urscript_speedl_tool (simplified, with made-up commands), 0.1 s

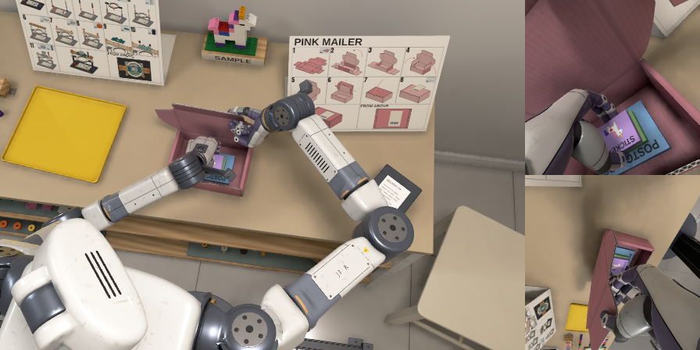R -72 1095 567, -84 30 46, 14 93 -34, 18, tips 18 32 123, 23 68 125, 6 63 123, -10 40 63, -21 40 57. L -145 1290 529, 1 100 2, -19 3 -98, 49, tips 14 -11 124, 24 -76 125, 6 -75 125, -10 -43 56, -22 -42 51. Base. Camera 1330, 0 94 35, 100 0 0

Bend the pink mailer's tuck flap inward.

right: speedl(in_tool([-0.017, 0.018, -0.004, 0.05, 0.17, -0.68]), a=5)
right: rq_move(247)
right: set_thumb([-0.006, 0.009, 0.000])
right: set_index([0.000, 0.000, 0.000])
right: set_middle([0.001, -0.013, 0.001])
right: set_ring([0.000, 0.000, 0.000])
right: set_little([-0.005, -0.001, -0.012])
left: speedl(in_tool([0.000, 0.000, 0.000, 0.00, 0.00, 0.00]), a=5)
left: rq_move(163)
left: set_thumb([0.000, 0.000, 0.000])
left: set_index([0.000, 0.000, 0.000])
left: set_middle([0.000, 0.000, 0.000])
left: set_ring([0.000, 0.000, 0.000])
left: set_little([0.000, 0.000, 0.000])
set_base([0.000, 0.000, 0.00])
